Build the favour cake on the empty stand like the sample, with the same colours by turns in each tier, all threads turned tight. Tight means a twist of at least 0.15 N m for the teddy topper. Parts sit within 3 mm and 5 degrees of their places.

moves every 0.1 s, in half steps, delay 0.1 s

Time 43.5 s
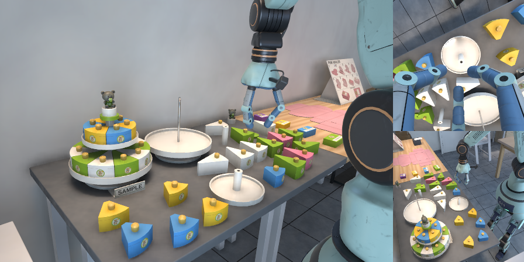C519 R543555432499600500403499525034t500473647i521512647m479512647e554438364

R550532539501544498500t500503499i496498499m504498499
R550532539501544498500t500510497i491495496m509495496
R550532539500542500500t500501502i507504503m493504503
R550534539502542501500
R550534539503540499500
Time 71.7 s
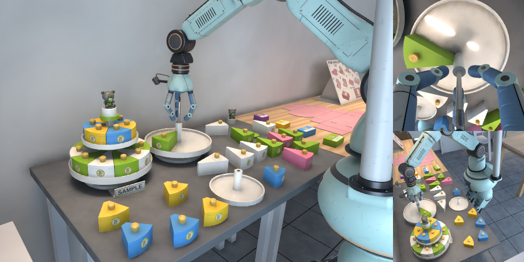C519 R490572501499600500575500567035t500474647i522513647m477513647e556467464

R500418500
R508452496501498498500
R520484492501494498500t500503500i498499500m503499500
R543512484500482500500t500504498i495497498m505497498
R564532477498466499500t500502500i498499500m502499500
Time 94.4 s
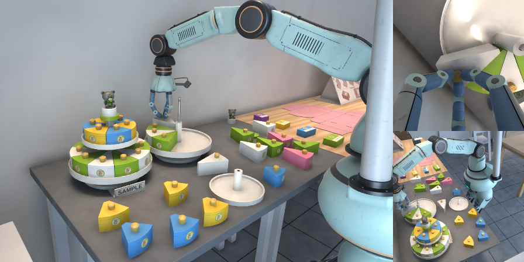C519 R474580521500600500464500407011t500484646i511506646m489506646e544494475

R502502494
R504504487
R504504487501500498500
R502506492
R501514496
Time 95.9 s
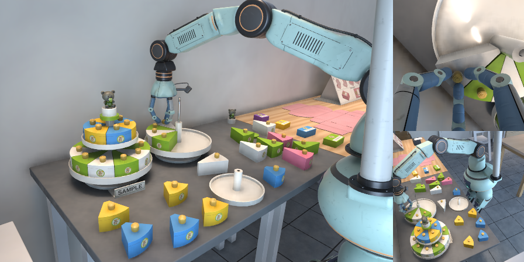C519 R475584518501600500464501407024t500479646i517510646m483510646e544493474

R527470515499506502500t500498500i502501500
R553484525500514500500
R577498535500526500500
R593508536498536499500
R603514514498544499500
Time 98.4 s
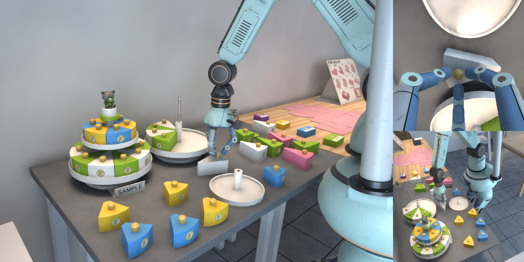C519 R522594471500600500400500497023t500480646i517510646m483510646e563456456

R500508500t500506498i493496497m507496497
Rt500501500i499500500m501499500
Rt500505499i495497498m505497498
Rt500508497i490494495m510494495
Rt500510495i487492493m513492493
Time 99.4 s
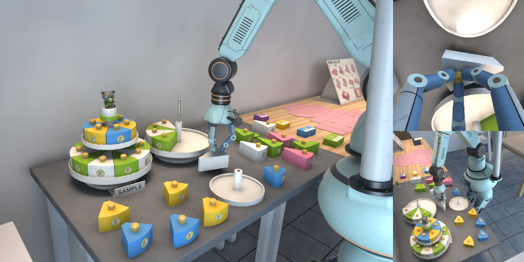C519 R522590471500600500400500499011t500486646i512507645m489507645e565455455

R468442500501544498500
R463462498500562500500
R460478500500572500500
R465488499500576500500
R466494500500578500500
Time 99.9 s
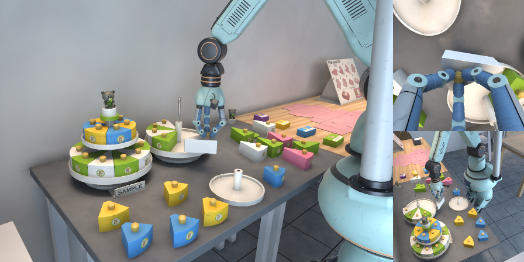C519 R513578471500600500413500548011t500486646i512507645m489507645e568451451

R466498500502578501500
R469500498502578501500
R469500498500578500500
R468500500500576500500
R468502502500576500500
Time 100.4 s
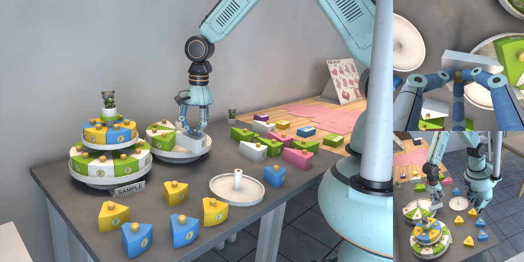C519 R504577471500600500468500595011t500486646i512507645m489507645e564454451

R465502504502578501500
R465502505502578501500
R469504511499568502500
R476508517499558502500
R485512527500538500500
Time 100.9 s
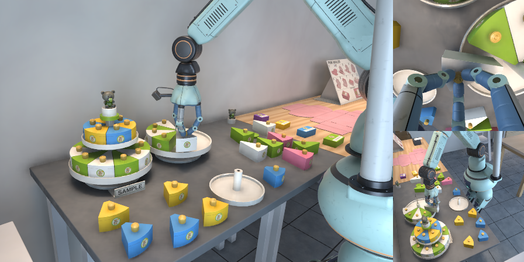C519 R495578472500600500536500593011t500486646i512507645m489507645e558459452

R495514530500520500500
R498508518
R500502506502502501500
hold
R500500500
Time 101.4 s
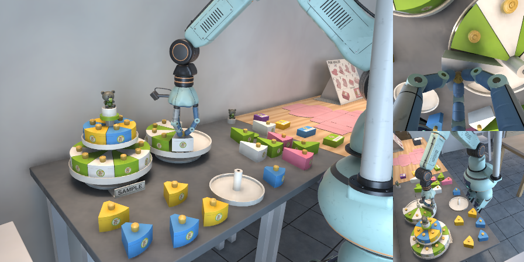C519 R494580477500600500549500587011t500486646i512507645m489507645e556462455

hold
R496500507500506500500
R492502512501510503500
R493504510501508503500t500509496i487495493m512494493
R496506507500504500500
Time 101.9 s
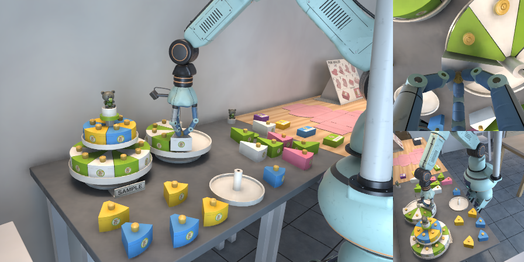C519 R492581479499600501553500585011t500486646i512507645m489507645e556462455

R499514504500502500500
R499520502t500506497i490496495m509495495
R500518500t500502499i497498498m503498498
R500510500t500499500i501500500m499500500
Rt500497500i503501500m497501500
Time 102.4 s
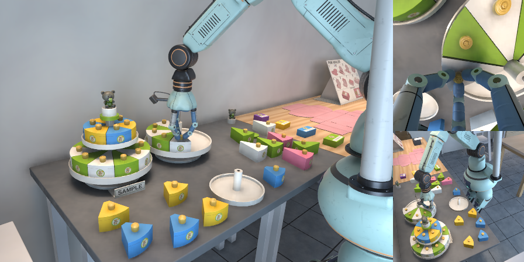C519 R492584480499600501554500584013t500485646i513507645m488507646e554465456

R500502500t500497500i503502500m497502500
hold
Rt500498500m498501500
R500496500t500496501i504502501m496502501
R500482500499500497500t500496501i504502501m495502501
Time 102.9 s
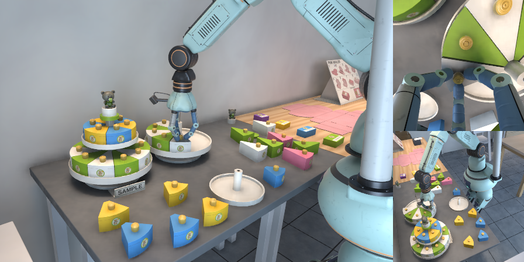C519 R492585480499600501554500584020t500482646i516509645m485509646e554465457

R506468502t500496501
R527470509t500498500
R549480516500498500500i501501500m499501500
R576496526500496500500
R593508538500496500500
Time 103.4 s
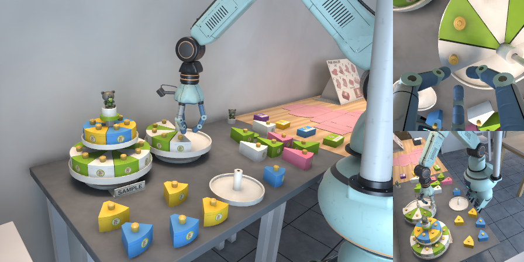C519 R500579482500600500553500585029t500477646i519511646m480511647e559460456

R597512550500494500500
R592514561499492497500
R583514569499492497500
R580514578500492500500
R575514581500492500500
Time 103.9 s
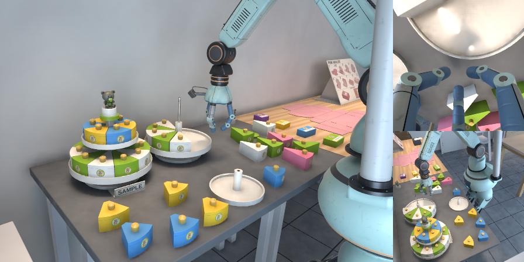C519 R524582498500600500547501588029t500477646i520511646m480512646e570455463

R574516585501492498500
R572516584503492499500
R574514585502494501500
R572514582500494500500
R567514578
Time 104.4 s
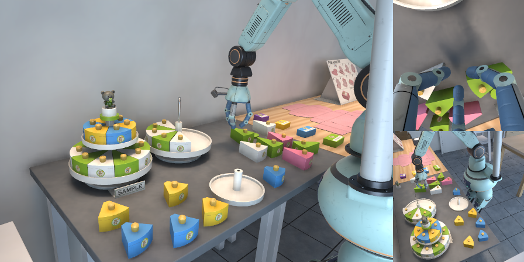C519 R545586522499600499541501591029t500477646i520511646m480512646e577457475

R553512563503498499500
R540508546
R522504524
hold
hold
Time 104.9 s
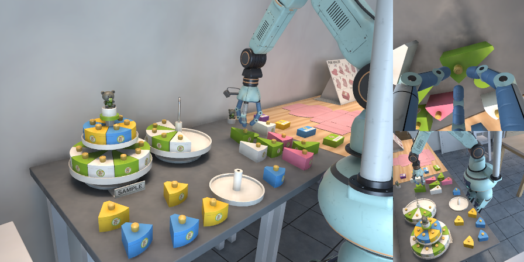C519 R556589535500600500540500592029t500477646i520511646m480512646e582461483

hold
hold
hold
R500514500t500502499i498499499m502499499
R500530500t500505498i494496497m506496497
R500530500t500504500i497498500m504498500
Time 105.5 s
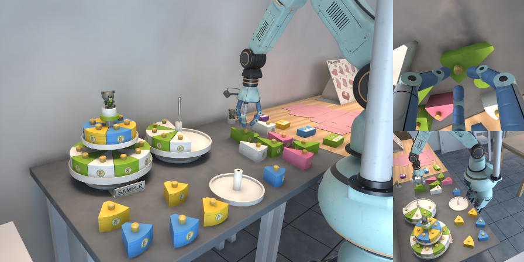C519 R556590535500600500540500592029t500478646i519511646m481511646e582462484

R500524500t500509501i493496501m507496501
R500514500t500499501i500500501m500500501
R500508500t500505498i493496497m507496497
Rt500501500i498499500m500499500
Rt500505499i496498499m504497499
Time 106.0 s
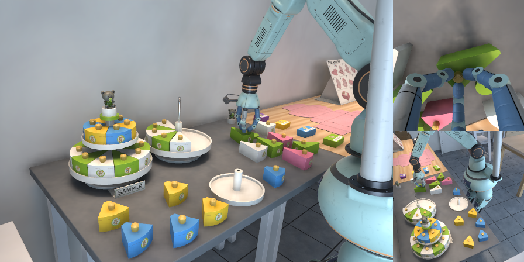C519 R556595535500600500540500592016t500483646i514508645m486508646e581465486

Rt500507498i493496497m508495497
Rt500509496i490494495m511494494
Rt500506497i493496496m508496496
Rt500502499i498499499m502499499
Rt500498500i502501500m498501500
Rt500497500i502501500m497501500
Rt500498500i502501500m498501500
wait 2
R500502500i501500501m499500501
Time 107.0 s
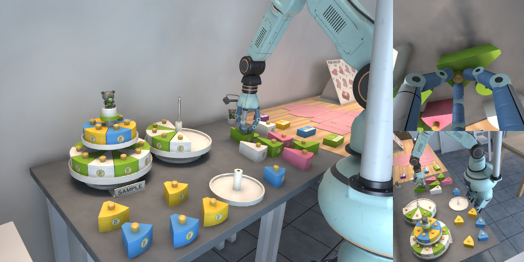C519 R556595535500600500540500592018t500483646i514508646m485508646e581465486

R500504500t500504500i498499501m503499501
hold
Rt500504500i496498500m504498500
Rt500501500i498499499m502498499
Rt500505498i493496496m507495496
Rt500509495i488493492m512493492
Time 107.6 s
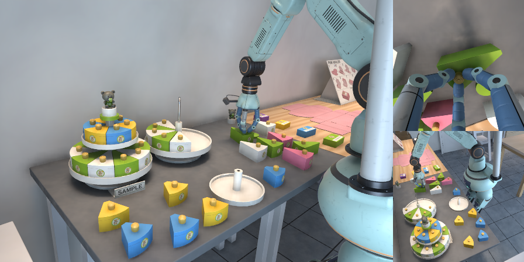C519 R556596535500600500540500592014t500485647i513508647m487508647e580465486

Rt500510494i487492492m513493492
Ri488493493
hold
Rt500509496
hold
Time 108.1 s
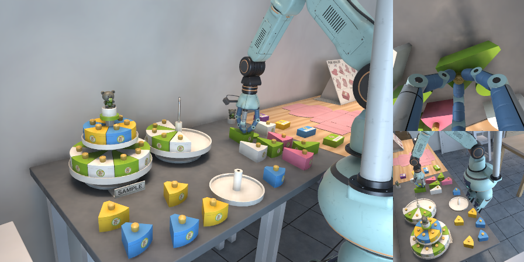C519 R556596535500600500540500592011t500486645i513507646m489507646e580465486

R500496500
R500480500
R496460501500498500500
R478442497500486500500
R458432495498472499500m511492494
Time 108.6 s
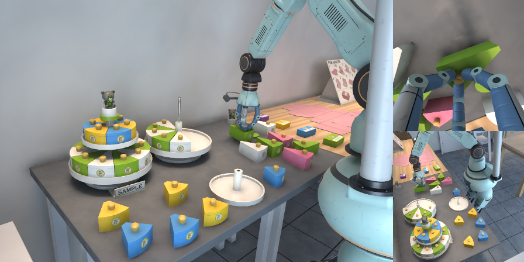C519 R556592535500600500539500592011t500486646i513507646m489507646e581463484

R439442493498452499500
R428462494500434500500
R430480494499426502500
R435490494499424502500
R441494494500424500500
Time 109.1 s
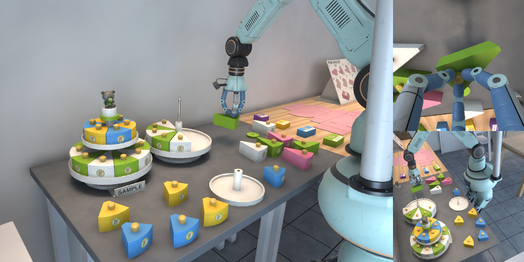C519 R540579533500600500491500600011t500486646i513507646m488507646e578460479

R443496494500424500500
R443498494499422502500
R445500495499422502500
R445502495499424502500
R446500493499422502500
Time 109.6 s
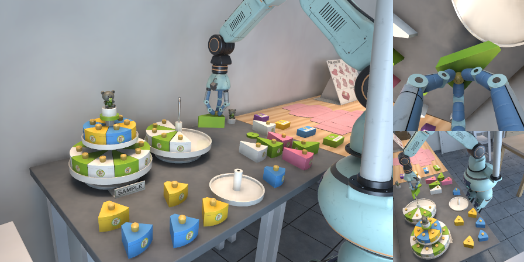C519 R524578531500600500426500568011t500486646i513507646m488507646e570465478

R446500493500424500500
R441500494500422500500
R439502495499424502500
R433502493499424502500
R427504491499426502500
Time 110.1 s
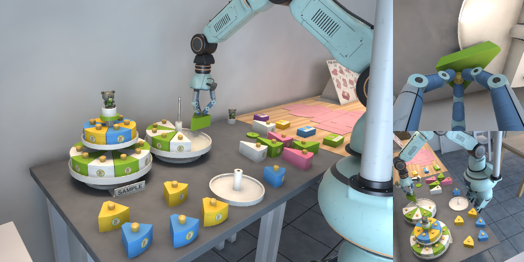C519 R508578529500600500400500501011t500486646i513507646m488507646e562471478

R423506492501432503500
R431512492502458501500
R447516494500486500500
R472512497t500510495i488495494m510492494
hold
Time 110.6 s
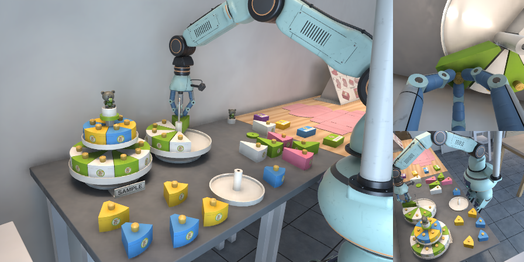C519 R489580527500600500411500455011t500486646i513507646m488507646e552484478

R500498500
hold
R501500498
R499502491500498500500
R496502486500496500500
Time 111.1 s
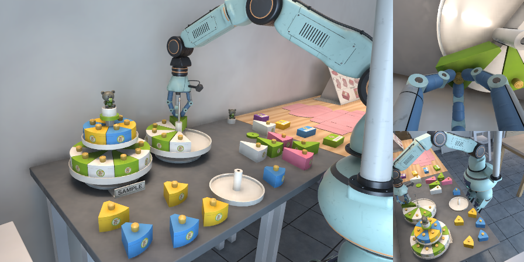C519 R488581527500600500411500455011t500486646i512507646m488507646e552484478

R497502489
R499504491500498500500
R499514496
R499520497t500507496i491495495m508494495
R500518500t500502499i497498499m503498499
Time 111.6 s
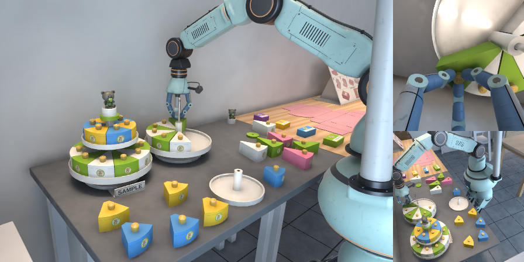C519 R488582524500600500412500453011t500486646i512507646m488507646e551484477

R500510500t500499500i501501500m499501500
Rt500497500i503502500m497502500
Rt500496500i503502500m496502500
Rt500497500
Ri501501500
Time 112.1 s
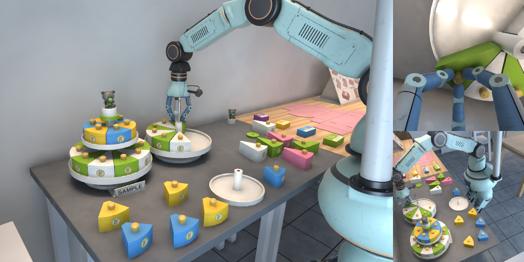C519 R487585524500600500412500453017t500483646i515508646m486508646e551485477

R500498500t500495500i503502500m494503500
R502480501t500494501i504503501m494504501
R509464499t500496501m495503501
R533468496500502500500m498501501
R561480492500506500500
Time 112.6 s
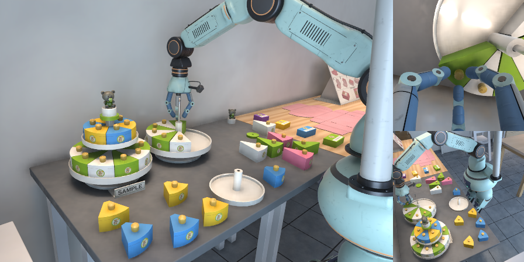C519 R489580524500600500412500453029t500477647i519511647m480512646e552483477

R592494490500512500500
R612504486500518500500
R618510486501520498500
R620510486499522497500
R618510486499526497500
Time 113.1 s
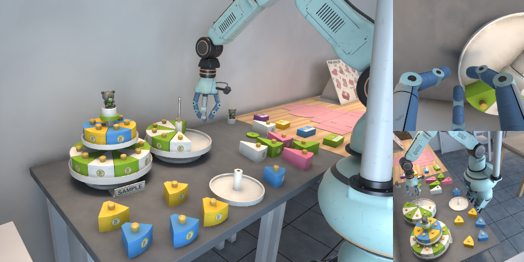C519 R517580521499600501406500466030t500477647i519511647m480511647e565465474

R619510484501528498500
R619512484500528500500
R618510486498526499500
R620510486499528497500
R616510485499528497500
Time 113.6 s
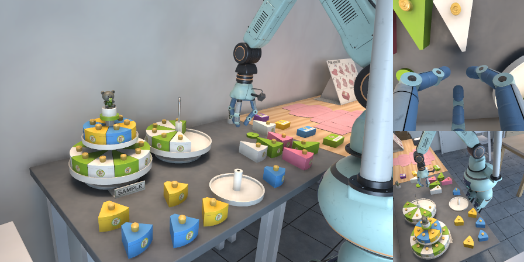C519 R550583517499600500400499491030t500477647i519511647m480511647e580454472

R619512484499526497500
R616510485501524498500
R620510486501524498500
R618510486500520500500
R616512485498516499500
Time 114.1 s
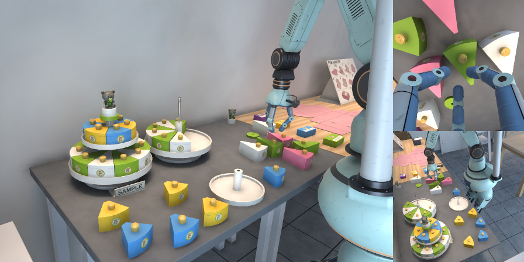C519 R583586513499600500401499516030t500477647i519511647m480511647e594448472

R609510487499512497500
R592508490501508498500
R570506491501502498500
R537504495
hold
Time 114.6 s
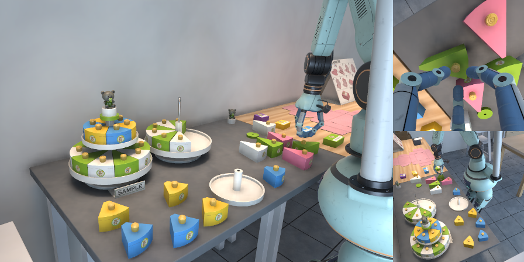C519 R607588510499600500403499523030t500477647i519511647m480511647e605447473

hold
hold
R500516500t500501500i499500500m501500500
R500532500t500504499i495497498m505497498
R500530500t500505500i496497500m505498500
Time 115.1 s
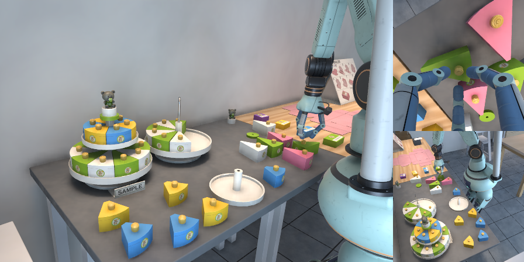C519 R608591510500600500403500523029t500478647i519511647m480511647e605448475

R500522500t500505500i496497500m509495500
R498514499t500504501i497498501m503498501
R498508499t500505500i496498500m504497500
R500504500t500505500i496498500m503498500
Rt500503498i496498498m505497498
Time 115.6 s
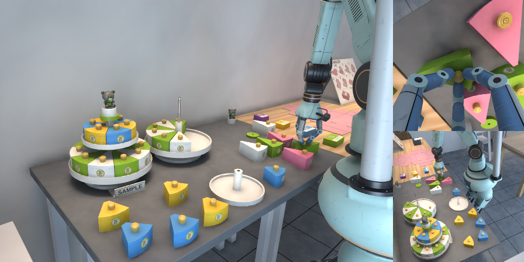C519 R607595510500600500403500523015t500484647i514508647m487507647e604451480

Rt500507496i491495495m510494494
Rt500510495i487492492m514492492
R500496500t500510495
R500480500
R496460499
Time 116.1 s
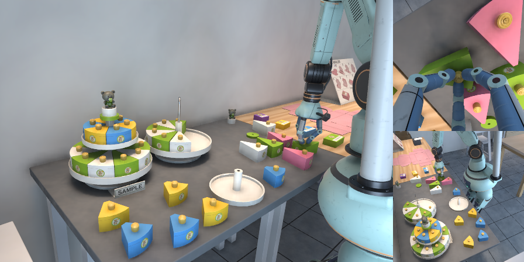C519 R607595510500600500403500523011t500486646i513507646m489506646e604451480

R479440493500496500500
R456428486500488500500
R428438477500470500500
R403456469500454500500
R391476467498440499500
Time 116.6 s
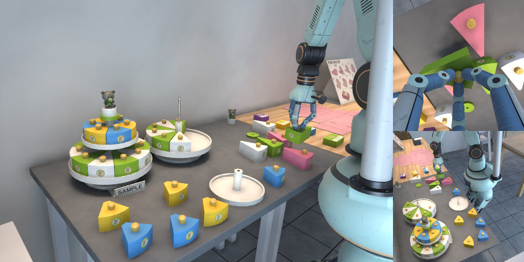C519 R595579506500600501400500507011t500486646i513507646m489506646e602442463

R385490465497430501500
R389498466499426502500
R391500467499424502500
R395502466497422501500
R399502469497424501500
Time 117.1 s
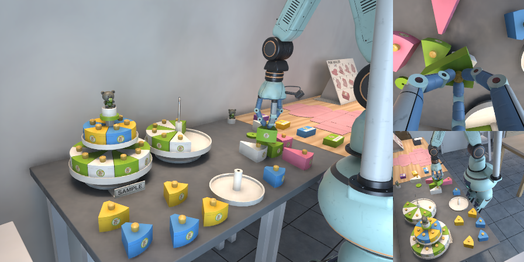C519 R565576496501600501418501443011t500486646i513507646m489506646e594441457

R397502469499424504500
R395502468499424504500
R393502466499426502500
R387502466499426502500
R383502466497432501500
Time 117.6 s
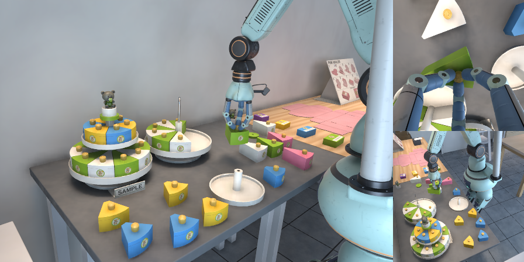C519 R536577487501600501476501403011t500486646i513507646m489506646e582445456

R388504470497444501500
R406506480499462502500
R423508490499478502500
R447512508
R465516522
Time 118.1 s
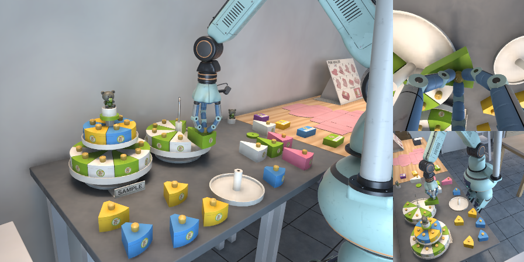C519 R510578481501600500514500401011t500486646i513507646m489506646e567453455

R484510518
hold
R499500502501500503500
hold
hold
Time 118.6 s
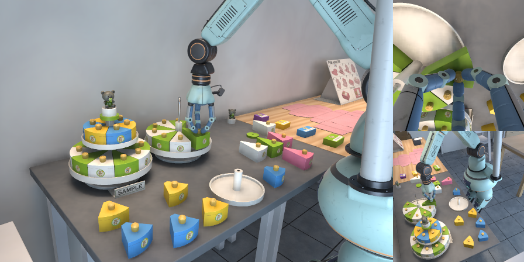C519 R507580484500600500514500401011t500486646i513507646m489506646e563457458

R493500502500510500500
R486502504500518500500
R486506506500516500500
R490508505500510500500
R496514501
